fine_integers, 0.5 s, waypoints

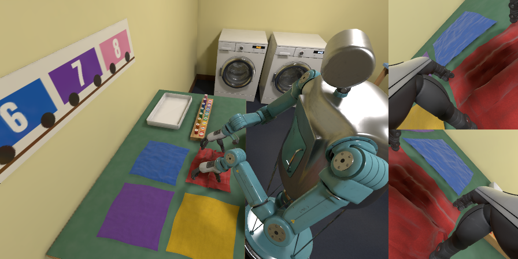R 478 -91 39, 0 0 -100, 100 0 0, 96, tips 15 -12 123, 21 104 125, 4 106 126. L 482 102 40, 1 0 -100, -100 0 -1, 96, tips 15 12 123, 21 -102 126, 4 -106 125. Base. Camera 435 641 818, 15 -74 -66, -98 -20 1
47830,-9123,3891,22150,22233,-38,9600,1544,-1167,12319,2102,10433,12469,429,10624,12570,48212,10218,3998,-22197,22157,-75,9600,1541,1233,12293,2126,-10155,12555,375,-10577,12539,0,0,0

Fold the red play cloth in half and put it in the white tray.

47709,-9173,4104,22102,22189,13,9586,1550,-1202,12337,2073,10558,12473,436,10648,12567,48127,10266,4176,-22178,22141,-153,9600,1444,1287,12263,2146,-10597,12354,387,-10594,12475,3,-18,0
